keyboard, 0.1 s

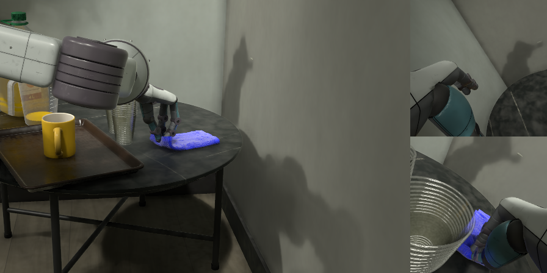R -99 561 1571, 10 99 8, 76 -13 63, 0, tips 20 49 153, 28 60 154, 6 63 155. L -423 145 1779, 10 99 10, -71 14 -69, 119, tips 21 14 152, 30 -130 154, 6 -130 154. Camera 1001, 1 34 94, 100 -4 0

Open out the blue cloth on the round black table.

R> a5 s4
